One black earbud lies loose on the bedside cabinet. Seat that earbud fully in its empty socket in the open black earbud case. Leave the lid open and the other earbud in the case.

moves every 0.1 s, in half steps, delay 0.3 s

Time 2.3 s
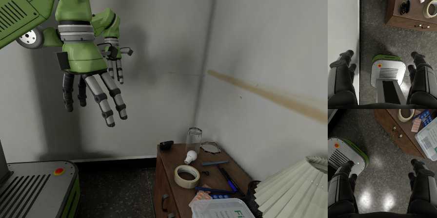C519 R461535339510599510585496448126t518426647i518574647m482574647r482426647e384505329 L446534439512599494532491406126t518574647i518426647m482426647r482574647e367494427

R500498500t500506500i500489500m500489500r500511500 L588442502483512490500t500494500i500511500m500511500r500489500
Rt500505500i500489500m500489500r500511500 L588440502483510490500t500495500i500511500m500511500r500489500
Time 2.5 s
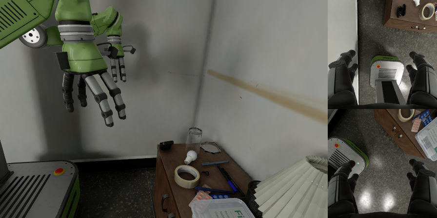C519 R461535339510599510585496448119t518432647i518568647m482568647r482432647e385505329 L451531438513599490530487405119t518568647i518432647m482432647r482568647e371493428

R500498500t500505500i500488500m500488500r500512500 L588436502481510489500t500495500i500511500m500511500r500489500
Rt500507500i500489498m500489498r500511498 L586436501482510487500t500493499i500511497m500511497r500489497
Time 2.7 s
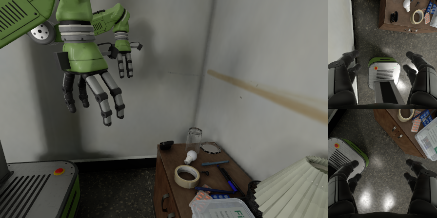C519 R461535339510599510585496448106t518439647i518561647m482561647r482439647e384505329 L460525438516597484526480405105t518561647i518440647m482440647r482560647e379488430

Rt500508500i500489493m500489493r500511493 L586438501482510487500t500492500i500511493m500511493r500489493
R500500500t500508500i500488488m500488488r500512487 L586438501482510487500t500491500i500512487m500512487r500488487e578468532
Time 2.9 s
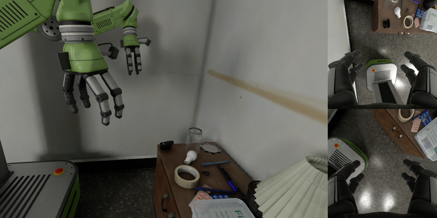C519 R461535339510599510585496448095t518443647i518554647m482554647r482446647e385505329 L469519438518596477521473406094t518557647i518447647m482447647r482553647e388484433

Rt500509498i500488486m500488486r500512486 L586436504483510485500t500491498i500512487m500512487r500488487e575466533
Rt500509494i500489490m500489490r500511490 L585436503483508485500t500491494i500511491m500511491r500489491
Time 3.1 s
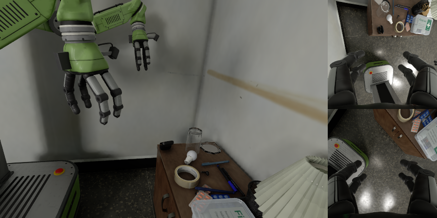C519 R461535339510599510585496448084t518446647i518547646m482547646r482454646e385505329 L479512438520593469516466407084t518553647i518453646m482453646r482547646e396479436

Rt500509491i500489495m500489495r500511496 L585434503482508484500t500492491i500511496m500511496r500489496
R500498500t500510488i500490499m500490499r500510499 L582438503483508485500t500490487
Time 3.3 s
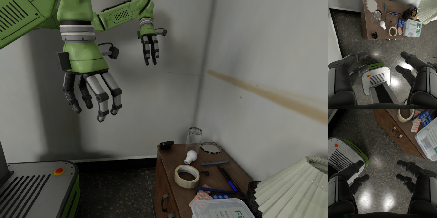C519 R462535339511599510585496448071t518452647i518539640m482539640r482462640e385505329 L488506438523590462511459409070t518548647i518462640m482462640r482538640e405475440

Rt500511490i500488500m500488500r500512500 L569444504487506488500t500489489
Rt500509493i500495500m500495500r500505500 L552458503490504490500t500491493
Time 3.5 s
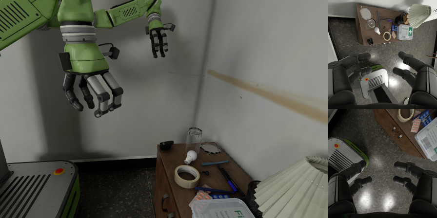C519 R462535339510599510585496448057t518458644i518531632m482531632r482469632e385505329 L498499438525586456506453412056t518542644i518469632m482469632r482531632e413470443

Rt500507497i500495500m500495500r500505500 L529476501494502491500t500493498
Rt500507499i500496500m500496500r500503500 Lt500495500
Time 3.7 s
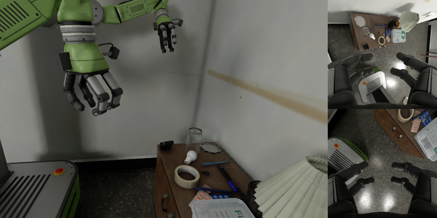C519 R462535339510599510585496448045t518464638i518525631m482525631r482475631e385505329 L507492438527582449500447415045t518536637i518475631m482475631r482525631e421464446

Rt500509500r500503500 Lt500505503i500502499m500502499r500498499
Rt500506500 Lt500497500i500501500m500501500r500499500
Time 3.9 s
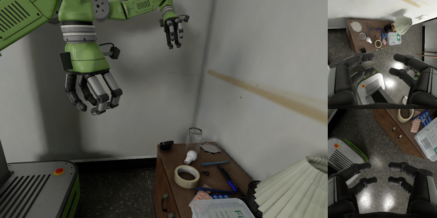C519 R462535339510599510585496448031t518472631i518519631m482519631r482481631e385505329 L514487439528578445497443418035t518528631i518477631m482477631r482523631e426458448

Rt500505500
Rt500502500
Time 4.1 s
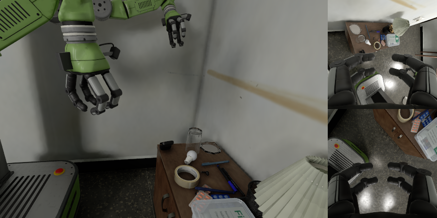C519 R462535339510599510585496448027t518475631i518518631m482518631r482482631e385505329 L515486439529578444496443418032t518525631i518477631m482477631r482523631e426458448

R498500499t500502498i500495497m500495497r500505497
R499502494496498499500t500501499i500499499m500499499r500501499
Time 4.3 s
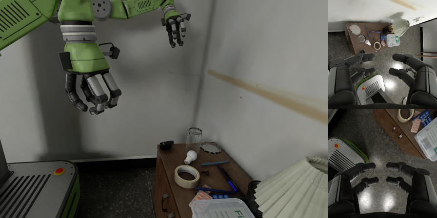C519 R462535339510599510585496448019t518480631i518516631m482516631r482484631e385505329 L515486439530578445496443418034t518528632i518478631m482478631r482522631e426459448

R502508487488492499500t500502500i500501500m500501500r500499500
R507514478481488499500
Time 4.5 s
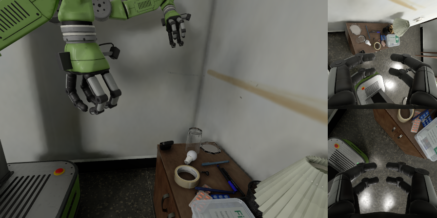C519 R462535339510599510585496448017t518482631i518515631m482515631r482484631e385505329 L515486439530578445496443418029t518523631i518478631m482478631r482522631e426459448

R510516465474482495500r500499501
R512518457464476496500
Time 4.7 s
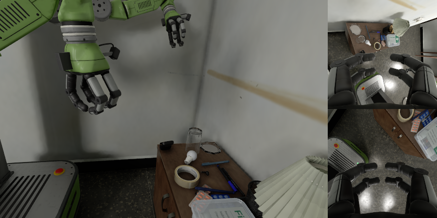C519 R462535339510599509585495448014t518483630i518513629m482513629r482487629e385505329 L515486439530578445496443418029t518523631i518478631m482478631r482522631e426459448

R515516449455472497500e503510500
R521510441447466498500
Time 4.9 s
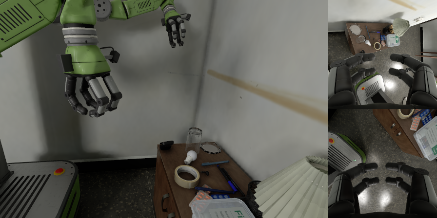C519 R463537336510599503588492453014t518484630i518515630m482515630r482485630e385505329 L515486439530578445496443418029t518523631i518478631m482478631r482522631e426459448

R526500437439458502500
R532486436429452505500
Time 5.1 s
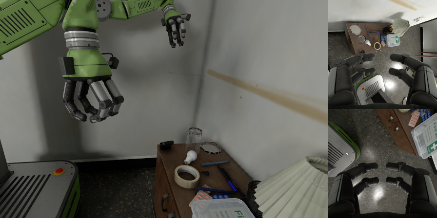C519 R464539331512599491591485462015t518484631i518515630m482515630r482485630e385506330 L515486439530578445496443418029t518523631i518478631m482478631r482522631e426459448

R539470440420448508500
R548448448410442511500
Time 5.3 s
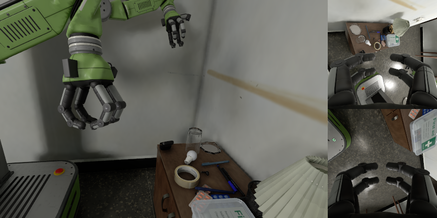C519 R467540324515595474595479477015t518484631i518515630m482515630r482485630e385507330 L515487439530578445496443418029t518523631i518478631m482478631r482522631e426459448

R559424467401438517500
R569404491395440518500
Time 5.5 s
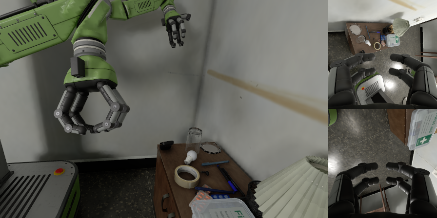C519 R470539317519587454598478500015t518484631i518515630m482515630r482485630e386507330 L515486439530578445496443418029t518523631i518478631m482478631r482522631e426459448

R575392516397444516500
R580390539401450514500
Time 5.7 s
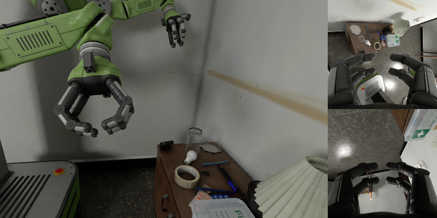C519 R476533310528569433596487526015t518484631i518515630m482515630r482485630e386507330 L515486439530578445496443418029t518523631i518478631m482478631r482522631e426459448

R583392559406454513500
R584400579409456513500
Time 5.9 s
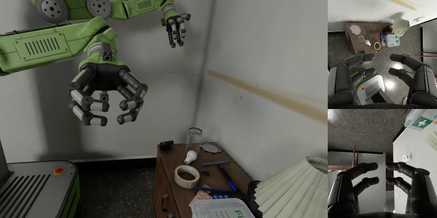C519 R483523308540543419587509548015t518484631i518515630m482515630r482485630e387508331 L515486439530578445496443418029t518523631i518478631m482478631r482522631e426459448

R583410596409456513500
R582426608412458512500
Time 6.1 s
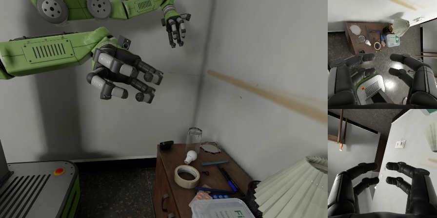C519 R493510312554516417576533556015t518484631i518515630m482515630r482485630e389508332 L515486439530578445496443418029t518523631i518478631m482478631r482522631e426459448

R581442616415460512500
R583452623418460510500
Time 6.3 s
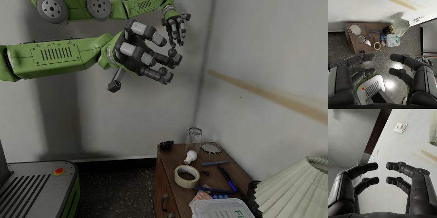C519 R502499320566493425565555552015t518484631i518515630m482515630r482485630e391508333 L515486439530578445496443418029t518523631i518478631m482478631r482522631e426459448

R583460630424458509500
R578466637430458508500
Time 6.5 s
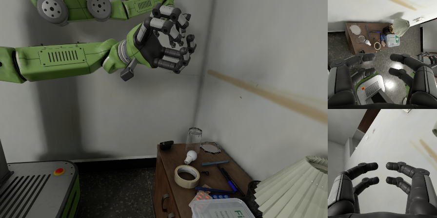C519 R512490332577475441554574540015t518484631i518515630m482515630r482485630e394509335 L515486439530578445496443418029t518523631i518478631m482478631r482522631e426459448

R572476642431458509500
R563490641432458512500
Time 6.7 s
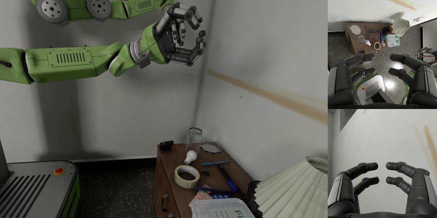C519 R521484346585463462547585522015t518484631i518515630m482515630r482485630e398508336 L515486439530578445496443418029t518523631i518478631m482478631r482522631e426459448

R555506632431460514500
R547522619431462516500
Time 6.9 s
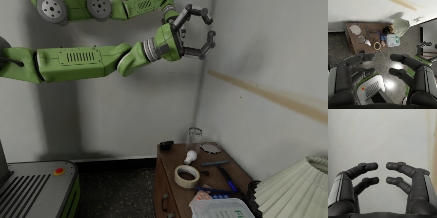C519 R530481362590459485542591506015t518484631i518515630m482515630r482485630e404507339 L515486439530578445496443418029t518523631i518478631m482478631r482522631e426459448

R540538604433466520500
R535548585433470523500e551480515
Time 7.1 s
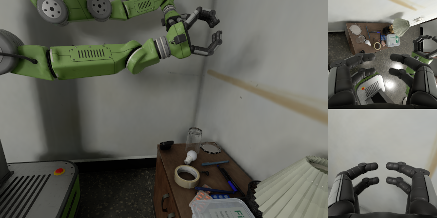C519 R538480378592462508539591488015t518484631i518515630m482515630r482485630e409505341 L515486439530578445496443418029t518523631i518478631m482478631r482522631e426459448

R526554566433474523500
R520558547436476523500
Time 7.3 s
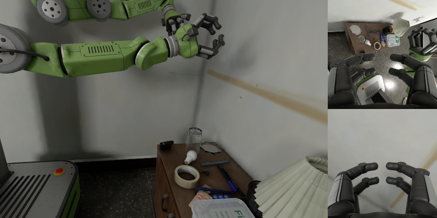C519 R543482392591471529537588470015t518484631i518515630m482515630r482485630e415504343 L515486439530578445496443418029t518523631i518478631m482478631r482522631e426459448

R517562527439478525500
R513560509441482526500
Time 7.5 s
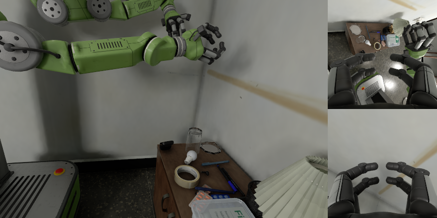C519 R547489402589487543534582453015t518484631i518515630m482515630r482485630e420502345 L515486439530578445496443418029t518523631i518478631m482478631r482522631e426459448

R509556492442486525500
R505552479445490524500e536468509
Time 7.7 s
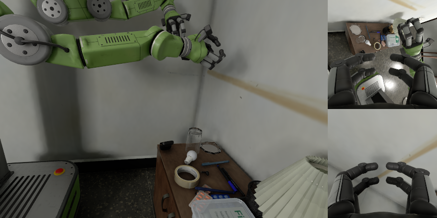C519 R549496408586506551533571438015t518484631i518515630m482515630r482485630e424499346 L515486439530578445496443418029t518523631i518478631m482478631r482522631e426459448

R501546471451492523500e534470508
R497538463455494521500e531470508
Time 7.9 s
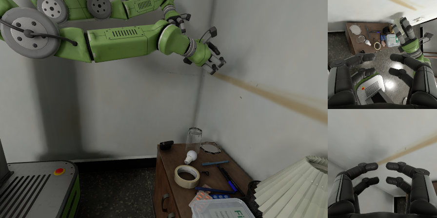C519 R551503409581525554531559426015t518484631i518515630m482515630r482485630e429495347 L515486439530578445496443418029t518523631i518478631m482478631r482522631e426459448

R496528458457494521500e528468506
R496524455460496520500e528470506
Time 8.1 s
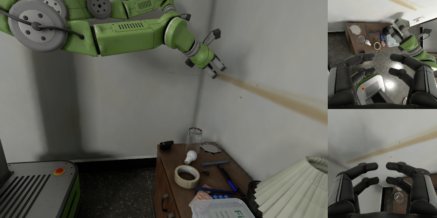C519 R552510407576542550530545416015t518484631i518515630m482515630r482485630e432492348 L515486439530578445496443418029t518523631i518478631m482478631r482522631e426459448

R494516454465498517500e525474506
R492512457469500515500e521478505
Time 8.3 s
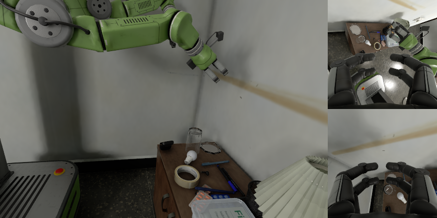C519 R551515403571556543529533410015t518484631i518515630m482515630r482485630e435489349 L515486439530578445496443418029t518523631i518478631m482478631r482522631e426459448

R493508462473500513500
R494504468477500511500
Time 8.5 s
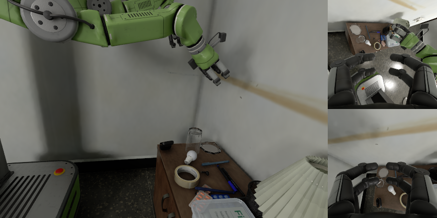C519 R551518398566566536529521407015t518484631i518515630m482515630r482485630e437486349 L515486439530578445496443418029t518523631i518478631m482478631r482522631e426459448

R495502474483500510500
R495498479488500506500
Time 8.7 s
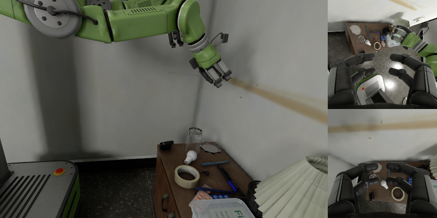C519 R550520393562573528529512405015t518484631i518515630m482515630r482485630e439484349 L515486439530578445496443418029t518523631i518478631m482478631r482522631e426459448

R497498488493500502500
hold
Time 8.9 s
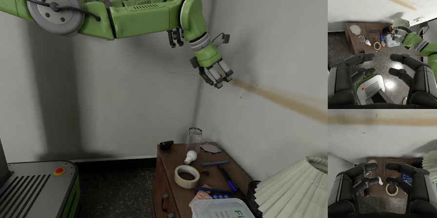C519 R549521389559578521528505404015t518484631i518515630m482515630r482485630e440482350 L515486439530578445496443418029t518523631i518478631m482478631r482522631e426459448

hold
hold
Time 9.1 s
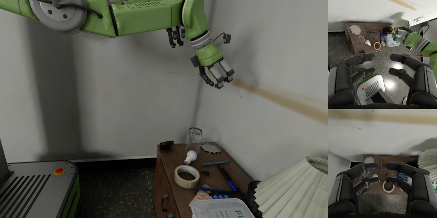C519 R549521387557581517528500404015t518484631i518515630m482515630r482485630e441481350 L515486439530578445496443418029t518523631i518478631m482478631r482522631e426459448

R498498499
R497498498
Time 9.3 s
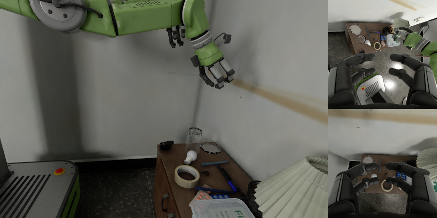C519 R549521387557581517528500404015t518484631i518515630m482515630r482485630e441481350 L515486439530578445496443418029t518523631i518478631m482478631r482522631e426459448

R497496498
R497496498
hold
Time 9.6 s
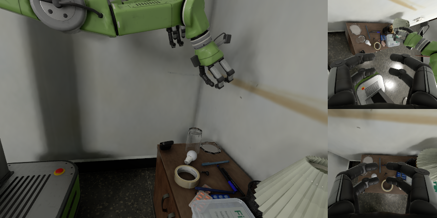C519 R549521387557581517528500404015t518484631i518515630m482515630r482485630e441481350 L515486439530578445496443418029t518523631i518478631m482478631r482522631e426459448

hold
hold
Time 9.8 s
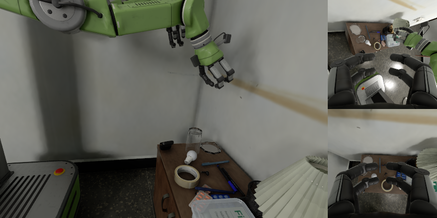C519 R549521386557581517528500404015t518484631i518515630m482515630r482485630e441481350 L515486439530578445496443418029t518523631i518478631m482478631r482522631e426459448

R498502499 L498502499
R498508499e506508502 L498508499e506512502
R498518499e506518502 L497516498e506522502
R498526499e504526501 L497526498e504528501
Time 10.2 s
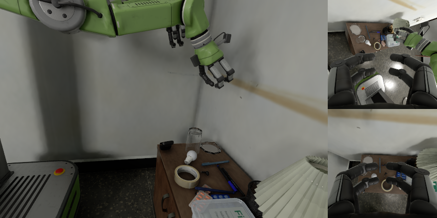C519 R549521386557581517528500404015t518484631i518515630m482515630r482485630e441481350 L515486439530578445496443418029t518523631i518478631m482478631r482522631e426459448

R498532499500500500500e503532502 L498534499e504532501
R497540500e503540502 L497542500e504540501
